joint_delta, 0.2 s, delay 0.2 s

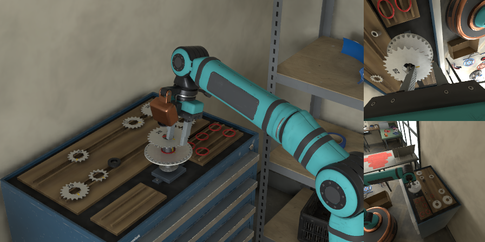R joints 36 5 79 15 98 -98, 612 -323 144, 11 24 -96, -90 43 0, 40. Camera 216 1048 1073, 23 -82 -52, -96 -26 -1

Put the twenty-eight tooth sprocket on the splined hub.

R501502510499495476460
